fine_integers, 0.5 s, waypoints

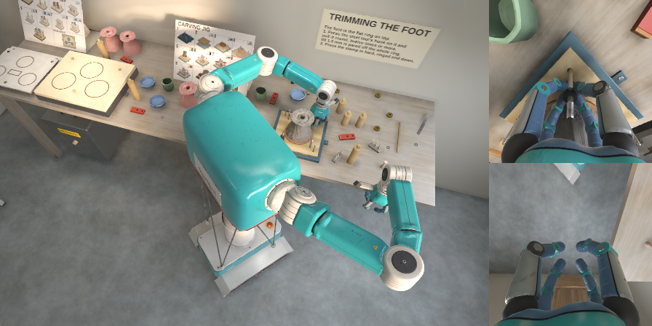R 352 -373 189, 0 0 -100, 100 -7 0, 27, tips 0 -20 123, 21 0 123, 0 20 123, -20 0 123. L 508 104 54, 0 1 -100, 65 -76 -1, 16, tips 0 14 122, 15 0 123, 0 -15 123, -14 0 123. Base. Camera -294 -520 1256, 28 44 -86, 84 -53 0
35151,-37313,18873,22937,21431,8,2716,0,-2030,12256,2060,0,12312,0,2026,12297,-2020,0,12294,50772,10400,5438,-29399,-10794,-45,1586,0,1439,12237,1484,0,12325,0,-1487,12279,-1412,0,12302,0,0,0

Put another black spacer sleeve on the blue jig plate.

35128,-37310,18884,22938,21431,5,2735,0,-2005,12256,2007,0,12304,0,1995,12296,-1988,0,12292,50749,10415,5412,-29427,-10800,-155,2422,0,1851,12233,1944,0,12314,0,-1964,12283,-1919,0,12298,0,0,0
